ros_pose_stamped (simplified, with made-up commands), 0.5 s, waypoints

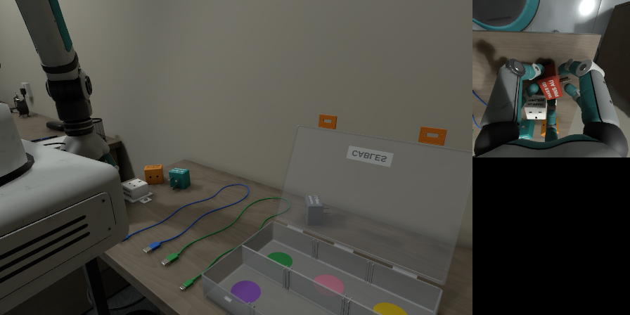R 362 329 798, 0 0 -100, 86 50 0, 50, tips 0 -33 147, 31 -10 147, 19 27 146, -19 27 147, -31 -10 147. Base. Camera 14 -338 1120, 77 54 -35, 56 -83 -4
pose: {position: {x: 0.3623, y: 0.3288, z: 0.7985}, orientation: {x: 0.499, y: 0.867, z: 0.000, w: 0.001}}
gripper: {position: 0.0502}
thumb: {thumb_x: 0.0000, thumb_y: -0.0327, thumb_z: 0.1469}
index: {index_x: 0.0314, index_y: -0.0103, index_z: 0.1465}
middle: {middle_x: 0.0194, middle_y: 0.0269, middle_z: 0.1463}
ring: {ring_x: -0.0194, ring_y: 0.0272, ring_z: 0.1465}
little: {little_x: -0.0314, little_y: -0.0104, little_z: 0.1465}
base: {forward: 0.0000, left: 0.0000, turn_left: 0.000}

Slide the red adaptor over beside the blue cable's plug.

pose: {position: {x: 0.3622, y: 0.3289, z: 0.7986}, orientation: {x: 0.499, y: 0.867, z: 0.001, w: 0.001}}
gripper: {position: 0.0439}
thumb: {thumb_x: 0.0000, thumb_y: -0.0314, thumb_z: 0.1460}
index: {index_x: 0.0226, index_y: -0.0078, index_z: 0.1465}
middle: {middle_x: 0.0142, middle_y: 0.0198, middle_z: 0.1464}
ring: {ring_x: -0.0199, ring_y: 0.0270, ring_z: 0.1468}
little: {little_x: -0.0226, little_y: -0.0078, little_z: 0.1465}
base: {forward: -0.0001, left: 0.0001, turn_left: 0.000}
